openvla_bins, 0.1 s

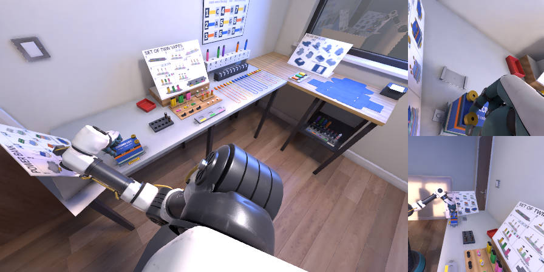R -400 67 654, -2 64 77, -41 -71 58, 6, tips 12 31 125, 19 61 125, 6 44 71, -10 42 63, -22 41 57. Base. Head -69 47. Camera 647, 3 -67 -74

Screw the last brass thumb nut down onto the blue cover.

128 128 128 128 128 128 0 128 128 128 127 128 128 128 128 128 128 128 128 128 128 128 128 128 128 128 128
